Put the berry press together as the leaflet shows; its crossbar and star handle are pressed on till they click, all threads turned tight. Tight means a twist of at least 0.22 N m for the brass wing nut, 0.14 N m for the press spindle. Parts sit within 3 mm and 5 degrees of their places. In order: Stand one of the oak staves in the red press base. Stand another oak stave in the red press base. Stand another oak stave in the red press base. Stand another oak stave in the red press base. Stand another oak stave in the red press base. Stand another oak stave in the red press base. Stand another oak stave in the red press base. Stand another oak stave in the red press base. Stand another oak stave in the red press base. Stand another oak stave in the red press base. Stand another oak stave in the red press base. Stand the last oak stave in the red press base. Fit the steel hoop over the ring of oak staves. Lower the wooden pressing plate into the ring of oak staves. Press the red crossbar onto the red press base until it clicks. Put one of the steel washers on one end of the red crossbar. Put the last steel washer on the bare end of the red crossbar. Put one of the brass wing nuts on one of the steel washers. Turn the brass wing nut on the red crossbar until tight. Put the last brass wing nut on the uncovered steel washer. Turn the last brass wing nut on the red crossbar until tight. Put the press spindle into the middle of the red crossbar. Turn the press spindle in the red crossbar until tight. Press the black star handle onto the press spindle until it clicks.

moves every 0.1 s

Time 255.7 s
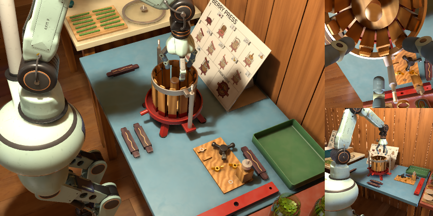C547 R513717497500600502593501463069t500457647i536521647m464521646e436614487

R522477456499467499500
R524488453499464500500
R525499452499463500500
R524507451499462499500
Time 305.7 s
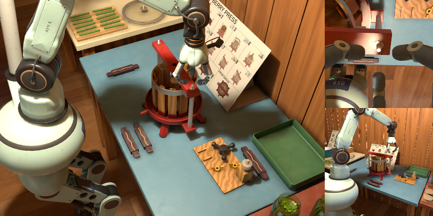C547 R523710477500600500496500400052t500466643i529517643m471517643e442616483

Rt500457505i542524504m458524504
Rt500469498
Rm489506497
hold
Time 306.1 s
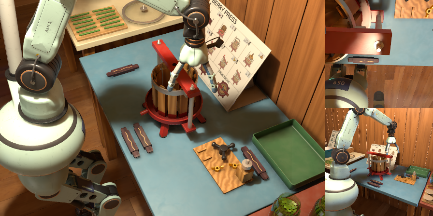C547 R523710477500600500496500400142t500422648i569540648m431540648e442616483

hold
R504493493500499500500t500513500i490494500m510494500
R509487484500498500500i490494499
R513497477500497500500m510495500
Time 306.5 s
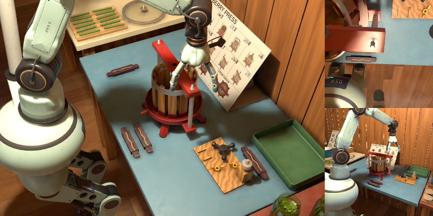C547 R525708474500600500498500400129t500428647i563536648m437536647e443616482

R516510474500497500500t500507499i492496499m509495499
R517517472500497500500t500505500i490494500m509495500
R516518473500496500500t500505500i490494500m509495500
R515521475500496500500t500506500i490494500m510494500
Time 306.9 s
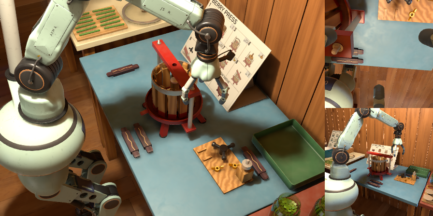C547 R532714462499600500503500400108t500435647i552530647m447531647e451621477

R513525478500497499500t500507500i490494500m509494500
R510530482t500508500i490494500m509494500
R508533486499499499500t500508500i490494500m510494500
R507534488499498500500t500508500i490494500m510494500
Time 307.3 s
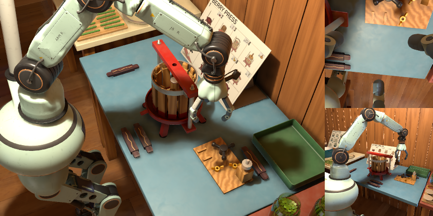C547 R537727453500600500506500400086t500444647i541524647m458524647e460627473

R507533489500498500500t500508500i490494500m510494500
R508534488t500508500i489494500m511494500
R507534488500499499500t500511500i489494500m511494500
R507534488500498499500t500512500i489494500m511494500
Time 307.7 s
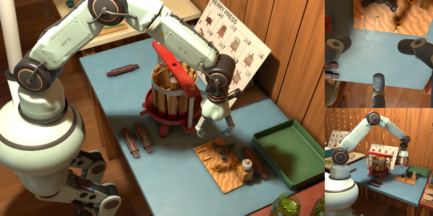C547 R540740449499600500508501400064t500453647i531518647m468518647e467635469

R507533489t500512500i494497500m505497500
R507534489499498500500t500512500i495497500m505497500
R507534488t500513500i497498500m504498500
R507534488500499499500t500504499i494496498m507496498
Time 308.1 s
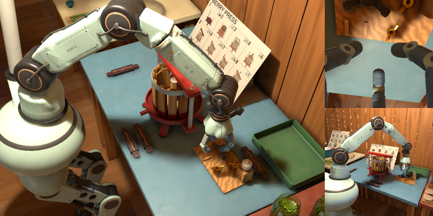C547 R543757443499600500511500401039t500470647i522513647m477513647e475644465

R507534489500498499500t500516494i478487489m523487489
R506533489t500505498i494496497m507496497
R505530491t500515495i486492493m515492492
R503518495t500496503i512507505m488507505
